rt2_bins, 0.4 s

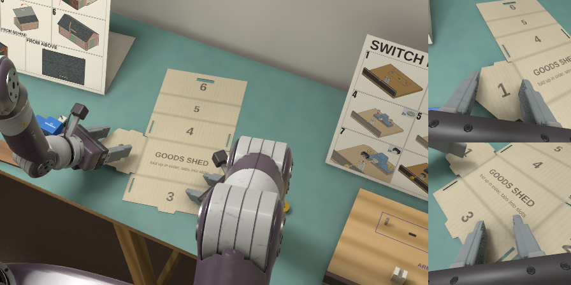R 486 -8 880, 36 68 -65, 89 -46 0, 41. L 531 206 901, 70 -35 -63, -46 -89 -2, 62. Base. Camera -140 -263 2082, 52 18 -84, 30 -95 -3

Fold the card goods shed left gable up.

0 128 128 128 128 128 128 144 129 119 144 135 123 128 92 128 128 128
